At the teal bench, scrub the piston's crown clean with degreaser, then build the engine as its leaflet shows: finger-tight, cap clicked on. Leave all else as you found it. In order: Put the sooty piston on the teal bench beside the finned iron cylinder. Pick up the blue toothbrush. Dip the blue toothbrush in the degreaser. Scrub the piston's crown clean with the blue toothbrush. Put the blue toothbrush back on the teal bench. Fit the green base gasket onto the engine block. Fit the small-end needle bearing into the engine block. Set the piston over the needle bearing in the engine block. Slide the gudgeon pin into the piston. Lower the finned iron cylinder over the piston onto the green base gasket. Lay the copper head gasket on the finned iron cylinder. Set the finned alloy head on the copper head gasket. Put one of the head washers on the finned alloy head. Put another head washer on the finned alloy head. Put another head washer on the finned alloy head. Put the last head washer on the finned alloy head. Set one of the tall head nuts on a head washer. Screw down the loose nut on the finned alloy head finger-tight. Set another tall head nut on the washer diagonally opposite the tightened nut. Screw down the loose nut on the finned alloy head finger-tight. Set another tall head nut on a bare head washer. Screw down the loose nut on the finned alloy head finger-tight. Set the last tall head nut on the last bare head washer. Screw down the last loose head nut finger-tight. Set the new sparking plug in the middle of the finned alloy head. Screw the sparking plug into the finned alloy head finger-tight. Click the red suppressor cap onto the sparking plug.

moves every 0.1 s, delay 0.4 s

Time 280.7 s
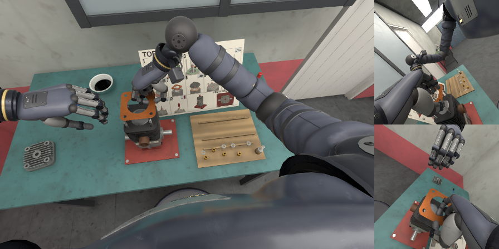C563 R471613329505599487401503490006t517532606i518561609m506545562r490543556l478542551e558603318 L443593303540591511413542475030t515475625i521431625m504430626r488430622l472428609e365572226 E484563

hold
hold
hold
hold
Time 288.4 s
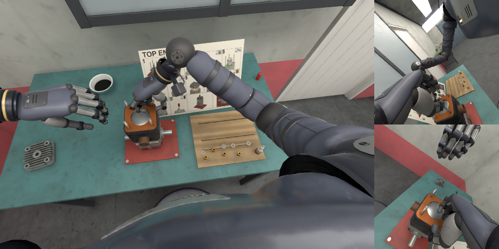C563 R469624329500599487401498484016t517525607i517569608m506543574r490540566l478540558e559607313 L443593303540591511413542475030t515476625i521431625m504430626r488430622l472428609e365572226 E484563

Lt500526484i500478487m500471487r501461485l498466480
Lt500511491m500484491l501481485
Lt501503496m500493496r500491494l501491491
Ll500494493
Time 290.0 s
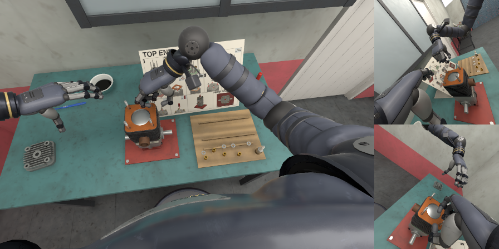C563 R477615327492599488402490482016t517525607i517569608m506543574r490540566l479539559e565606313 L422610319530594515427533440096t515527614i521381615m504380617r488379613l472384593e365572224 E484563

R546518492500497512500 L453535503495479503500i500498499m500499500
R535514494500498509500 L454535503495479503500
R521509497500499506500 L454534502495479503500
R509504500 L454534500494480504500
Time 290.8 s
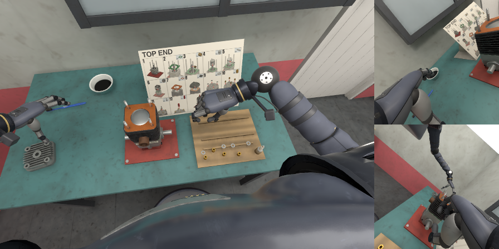C563 R511628322459591489413458476016t517525607i517569608m506543574r490540566l479539559e602607279 L382639326514598513474516405096t515525615i521380616m504380617r488379613l472384593e365573221 E484563

L459530475494480504500
L458530474494479503500
L464528478496482503500
L475525484497488502500
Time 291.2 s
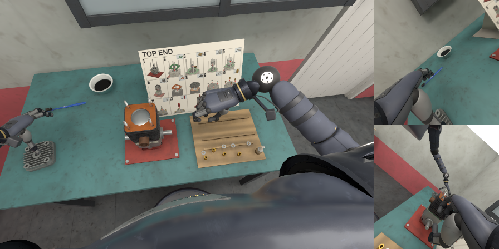C563 R511628322460591489413458476016t517525607i517569608m506543574r490540566l479539559e603607279 L363652320506600508504507400096t515526615i521380616m504380617r488379613l472384593e365573221 E484563

L486518491498493501500
L495508496499497501500
hold
hold
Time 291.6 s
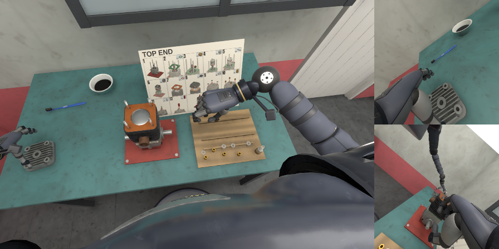C563 R511628322460591489412458476016t517525607i517569608m506543574r490540566l479539559e603607279 L347665310501600502531501405096t515526615i521380616m504380617r488379613l472384593e367576219 E484563

hold
hold
L499505501
L499510502
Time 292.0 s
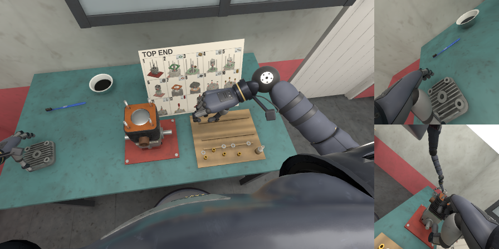C563 R511628322460591489412458476016t517525607i517569608m506543574r490540566l479539559e603607279 L344668308500600500535500406096t515526615i521380616m504380617r488379613l472384593e367578219 E484563

L500515502
L500518501
L500518500
L500516500
L500511500
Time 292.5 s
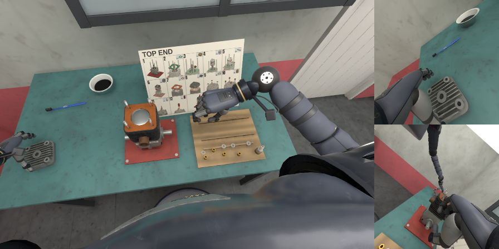C563 R511628322460591489412458476016t517525607i517569608m506543574r490540566l479539559e603607279 L344670309500600500535500406096t515526615i521380616m504380617r488379613l472384593e368580220 E484563

L500506500
L500503500
hold
hold
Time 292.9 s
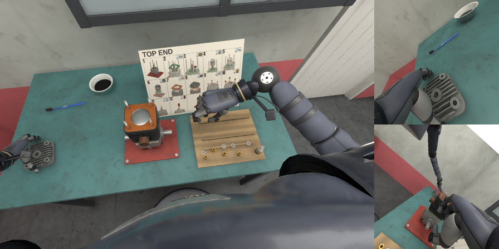C563 R511628322460591489412458476016t517525607i517569608m506543574r490540566l479539559e603607279 L344678309500600500535500406096t515526615i521380616m504380617r488379613l472384593e370585223 E484563

hold
Lt500496503i500506504m500506504r500506504l500505504
Lt500495503
Li500506504m500506504r500506504l500505504
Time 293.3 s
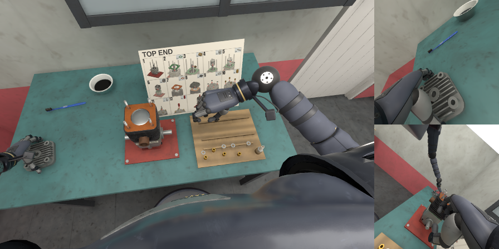C563 R511628322460591489412458476016t517525607i517569608m506543574r490540566l479539559e603607279 L344679309500600500534500406096t515526615i521380616m504380617r488379613l472384593e371586223 E484563

Lt500497501i500506503m500506503r500506503l500508505
Lt500498501m500506503r500506503l500508505
Lt500498501i500501500m500505503r500506503l499502502
Lt500497502m500505502r500505502
Lm500505501r500505501
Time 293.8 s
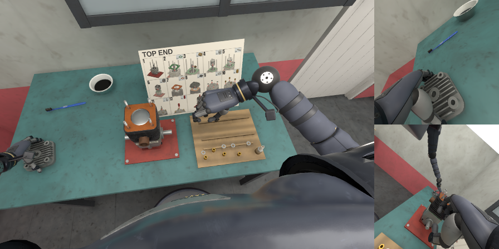C563 R511628322460591489412458476016t517525607i517569608m506543574r490540566l479539559e603607279 L344679309500600500535500406096t515521618i521386620m504387622r488386618l472392600e371586223 E484563

Lt500495503i500499500m500505501r500504500l500499499
Lt500492502i500503501m500502500r500502501
Lt500473505i500513504m500507501r500503501
L500500500t501455503i499522505m500514501r500506502
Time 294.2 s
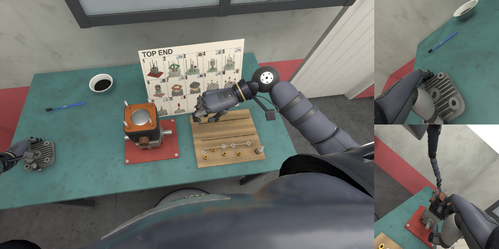C563 R511628322460591489412458476016t517525607i517569608m506543574r490540566l479539559e603607279 L344679309500600500534500406096t515518620i521388620m504393625r488393621l472396602e371586223 E484563

Lt501453502i499523505m500517502r500510502
Lt501455501m500518501r500511503l500501501
Lt500456501
L500499501i500522505
L500497501t498457501r501509502l501503502
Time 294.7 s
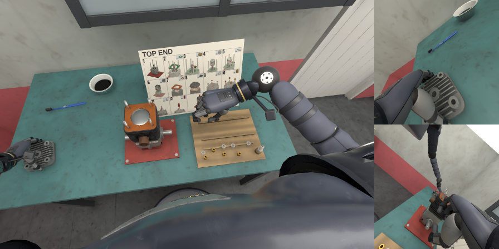C563 R511628322460591489412458476016t517525607i517569608m506543574r490540566l479539559e603607279 L344679309500600500534500406096t516513622i521391621m504393625r488393621l472395601e371586223 E484563

L500493501
L500487501
L502481501500502501500t495458500i500524506m501521502r501511503l501504502
L507476501500504501500
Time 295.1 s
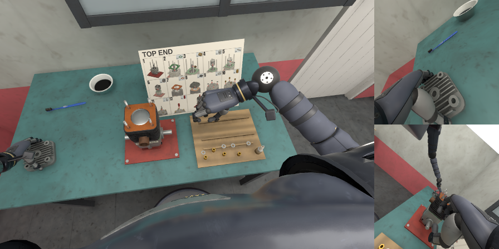C563 R511628322460591489412458476016t517525607i517569608m506543574r490540566l479539559e603607279 L344679309500600500534500406096t517512622i520391621m503392625r487393621l471395602e371586223 E484563

L517471503500508500500t493458500i501526506r502512503l501503502
L526467504500512500500t492459500m502522502l501501501
L534464505500516500500
L539462506500519499500r501514503l500502501
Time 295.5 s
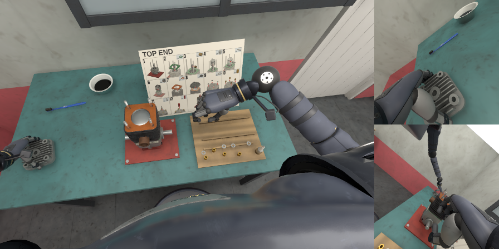C563 R511628321460591489412458476016t517525607i517569608m506543574r490540566l479539559e603607279 L345675309500600499533500406096t519511623i520389620m503391624r487391621l472395602e370583221 E484563

L542461506500520499500t494460500l499503502
L543461507500521500500
L543461507500521500500t493460500m501523502l499500500
L543461507500521499500
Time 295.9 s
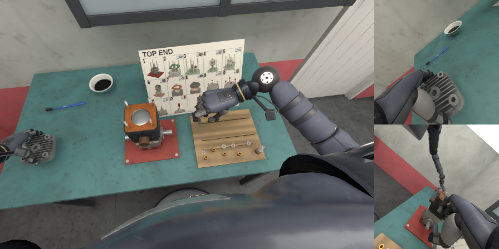C563 R512628322460591489412458476016t517525607i517569608m506543574r490540566l479539559e603607279 L355663310499600499517500402096t516510623i521388620m504390625r488390621l473396602e366575218 E484563

L543462507500521499500
L544462507500521499500
L544462507500520499500
L544462507500520499500
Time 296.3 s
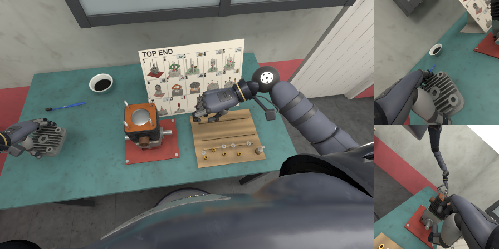C563 R511628322460591489412458476016t517525607i517569608m506543574r490540566l479539559e603607279 L372647313499600499487499401096t516510623i521388620m504390625r488390621l472397603e364567217 E484563

L544462507500521499500t494461500i500527506m501524501r502516504
L544462507500521499500e501507523
L544463507500520500500
L544463507500520500500
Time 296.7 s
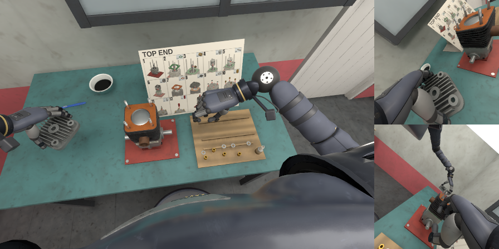C563 R511628322460591489412458476016t517525607i517569608m506543574r490540566l479539559e603607279 L390632316499600499458499409096t515510623i521388620m504390625r488390620l472397603e363566219 E484563

L545466507500520499500
L546471507500520499500t494462500r501517504
L548480507500520500500
L551489508500521500500
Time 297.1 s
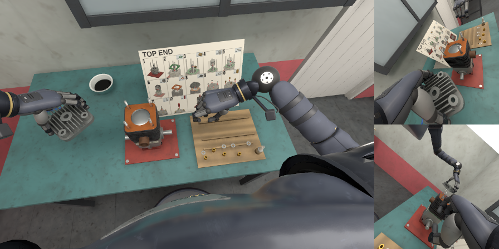C563 R511628322460591489412458476016t517525607i517569608m506543574r490540566l479539559e603607279 L409616319499600499432499426096t515510623i521389620m504390625r488390621l472397603e364569229 E484563

L553497508500521499500
L555502508500520499500
L550506507500518499500
L541508505501515499500
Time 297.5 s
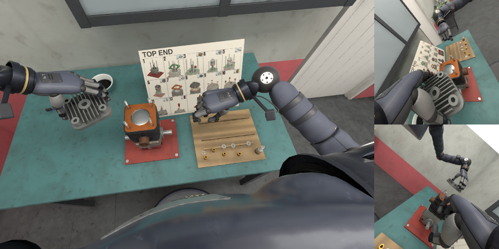C563 R511628322460591489412458476016t517525607i517569608m506543574r490540566l479539559e603607279 L429605322499600499414499450096t515510623i521389620m504390625r488390621l472397603e368575246 E484563

L527509503501510500500t495463500i500528506r501518504l498500500
L512508501
L502506500
Lm501525501l498498499
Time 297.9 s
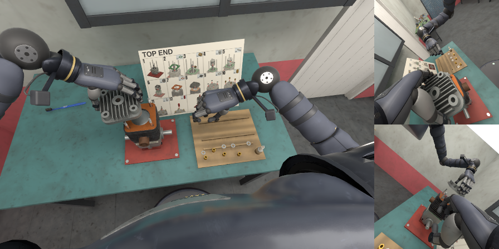C563 R511628321460591489412458476016t517525607i517569608m506543574r490540566l479539559e603607279 L451606325500600499403500478096t515510623i521389620m504390625r488390621l472397603e379581265 E484563

hold
Ll499500500
hold
hold
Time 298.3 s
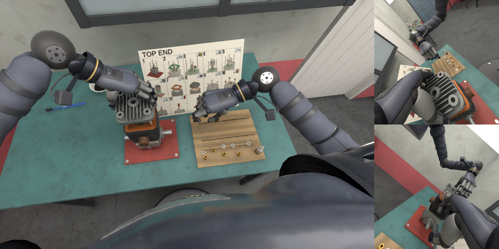C563 R511628322460591489412458476016t517525607i517569608m506543574r490540566l479539559e603607279 L458610326499600500401499486096t515510623i521389620m504390625r488390621l472397603e384584270 E484563

hold
hold
L500499499499501500500
Lt496463500l501500500
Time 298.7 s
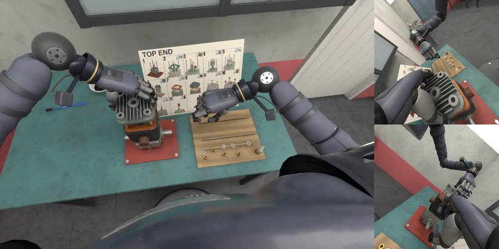C563 R511628322460591489412458476016t517525607i517569608m506543574r490540566l479539559e603607279 L458610326500600500401500486096t515510623i521389620m504390625r488390621l471395602e384584270 E484563

L501499498499502499500
L501499498499502499500
hold
hold
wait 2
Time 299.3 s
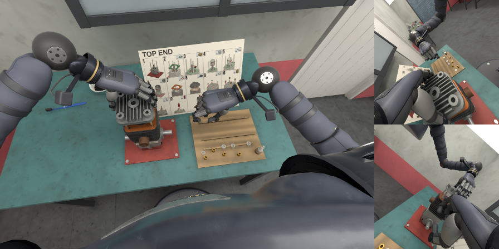C563 R511628321460591489412458476016t517525607i517569608m506543574r490540566l479539559e603607279 L458611326500600498401500488096t515510623i521389620m504390625r488390621l471395602e384584270 E484563

hold
L500500500
L500502500499499500500
L500503500
L500503500
L500503500
L500503500
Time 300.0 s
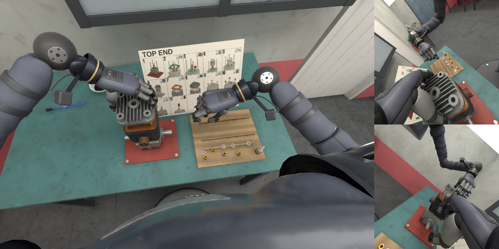C563 R511628322460591489412458476016t517525607i517569608m506543574r490540566l479539559e603607279 L458611326500600498401500489096t516510623i521389620m504390625r488390621l472395602e384584270 E484563

L500502500
L501501499e499497501
hold
hold
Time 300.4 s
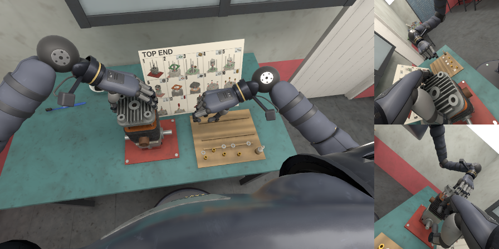C563 R511628322460591489412458476016t517525607i517569608m506543574r490540566l479539559e603607279 L458613326500600497401500488096t516510623i521389620m504390625r488390621l472395602e384585270 E484563

hold
L500500500
L500502500
L500506499
